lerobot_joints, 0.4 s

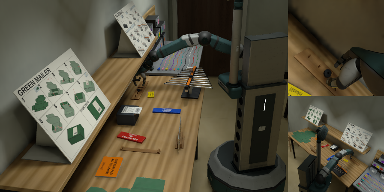R joints -72 58 57 27 1, 280 726 64, -1 1 -100, 32 95 0, 23, tips 15 21 124, 15 74 125, 6 44 74. Torso joints 518. Base. Camera -1791 971 1025, 88 -12 -45, -16 -98 -7
{"j1.pos": -72.0, "j2.pos": 57.9, "j3.pos": 57.5, "j4.pos": 27.4, "j5.pos": 1.0, "grip.pos": 24, "thumb_x.pos": 14.9, "thumb_y.pos": 20.7, "thumb_z.pos": 124.1, "index_x.pos": 15.2, "index_y.pos": 73.6, "index_z.pos": 125.0, "middle_x.pos": 6.4, "middle_y.pos": 43.9, "middle_z.pos": 73.9, "t1.pos": 518.0, "forward.pos": 0.0, "left.pos": 0.0, "turn_left.pos": 0.0}

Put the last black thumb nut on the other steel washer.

{"j1.pos": -71.9, "j2.pos": 62.2, "j3.pos": 52.5, "j4.pos": 28.3, "j5.pos": 0.3, "grip.pos": 24, "thumb_x.pos": 15.0, "thumb_y.pos": 20.5, "thumb_z.pos": 124.1, "index_x.pos": 14.8, "index_y.pos": 73.5, "index_z.pos": 124.8, "middle_x.pos": 6.4, "middle_y.pos": 44.0, "middle_z.pos": 73.9, "t1.pos": 518.1, "forward.pos": 0.0, "left.pos": 0.0, "turn_left.pos": 0.0}
